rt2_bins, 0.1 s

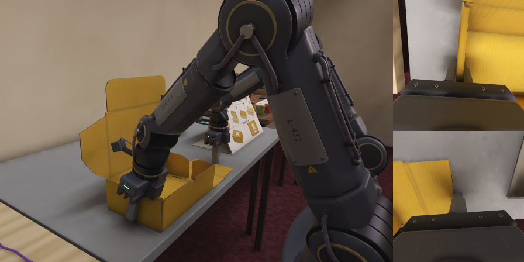R 501 -220 12, 0 -1 -100, 0 -100 1, 0. L 496 215 21, 30 0 -95, 0 -100 0, 13. Base. Camera 93 635 396, 48 -83 -28, -86 -51 5

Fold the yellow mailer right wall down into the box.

0 128 128 131 131 128 128 255 128 128 128 128 128 128 224 128 128 128
